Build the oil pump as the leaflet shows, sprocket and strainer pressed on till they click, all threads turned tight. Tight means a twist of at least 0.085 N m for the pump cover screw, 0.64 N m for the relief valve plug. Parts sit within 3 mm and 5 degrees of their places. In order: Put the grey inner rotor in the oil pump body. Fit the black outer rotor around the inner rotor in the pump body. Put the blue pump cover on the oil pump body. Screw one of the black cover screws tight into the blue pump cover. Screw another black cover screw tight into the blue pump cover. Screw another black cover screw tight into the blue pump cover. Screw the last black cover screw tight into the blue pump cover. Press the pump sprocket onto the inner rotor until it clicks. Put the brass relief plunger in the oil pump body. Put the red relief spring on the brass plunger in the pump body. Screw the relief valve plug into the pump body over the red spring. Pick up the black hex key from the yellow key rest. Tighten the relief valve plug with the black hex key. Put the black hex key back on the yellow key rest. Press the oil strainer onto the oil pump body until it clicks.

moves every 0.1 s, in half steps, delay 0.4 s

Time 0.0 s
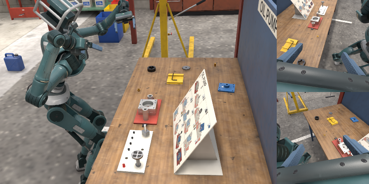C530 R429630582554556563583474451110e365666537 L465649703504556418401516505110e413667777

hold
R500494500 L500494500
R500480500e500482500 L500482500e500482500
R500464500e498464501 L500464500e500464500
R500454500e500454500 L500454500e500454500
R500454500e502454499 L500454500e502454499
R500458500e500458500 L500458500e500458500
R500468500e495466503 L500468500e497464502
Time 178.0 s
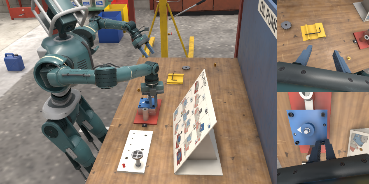C530 R501704563500600501599499514014e454630505 L502680668553577463443500418060e413642732

R500500500500392500500
R500500500500392500500
R500502500498408501486
R500500500500488500500
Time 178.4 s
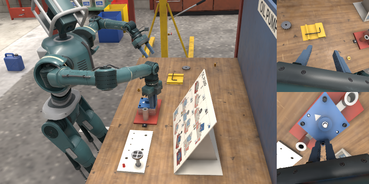C530 R500704563500600501557499582014e454631505 L502680668553577463443500418060e413642732

R500500500500572500500e500486503
R500500500500610500500
R500500500500616500500
R500500500500618500500
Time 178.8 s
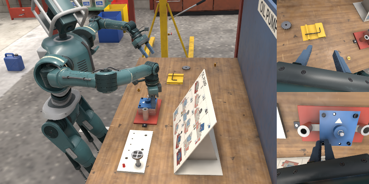C530 R501704562500600501493499600009e454634504 L502680668553577463443500418060e413642732

R500500500500616500500
R499500498500616500500e500488503
R499500498500618500500
R499498498500618500500
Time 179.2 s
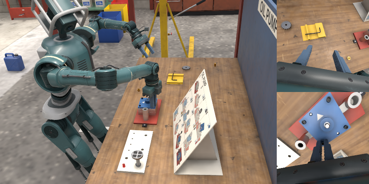C530 R501704563500600501568499574008e454632504 L502680668553577463443500418060e413642732

R499498498500616500500e499482506
R499498498500616500500
R499498498500616500500
R499498498500616500500
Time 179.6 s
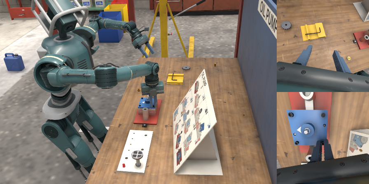C530 R501704563500600501600500494008e455630505 L502680668553577463443500418060e413642732

R499498498500616500500
R499498498501618502500e500484507
R499498498501618502500
R499498498500618500500
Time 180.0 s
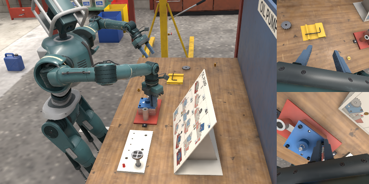C530 R501704563501600501559500419008e454627506 L502680668553577463443500418060e413642732

R499498498498616501500e499478513
R499498498500618500500
R499498498500618500500
R499498498500616500500
